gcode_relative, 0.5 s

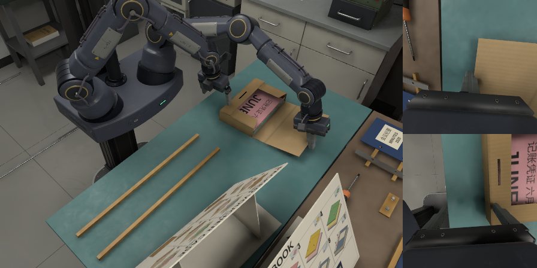R 337 206 62, 2 22 -98, 100 5 3, 109. L 732 262 23, 26 2 -96, -96 -6 -26, 0. Base. Camera 935 -561 902, -45 51 -74, 75 66 0

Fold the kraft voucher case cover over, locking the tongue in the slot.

T1 G91 G1 X0.0 Y0.0 Z0.0 A0.0 B0.0 C0.0 S110.0
T2 G91 G1 X-44.5 Y-2.7 Z91.1 A-0.5 B10.1 C-0.3 S0.0
